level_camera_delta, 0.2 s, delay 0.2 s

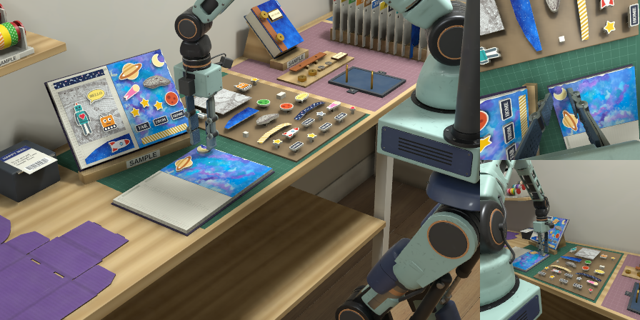R -125 870 1665, 1 100 -1, 80 -1 -60, 37. Base. Camera 917, -2 49 87, 100 4 0

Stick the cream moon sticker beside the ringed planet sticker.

R500500500500500499474 B500500500
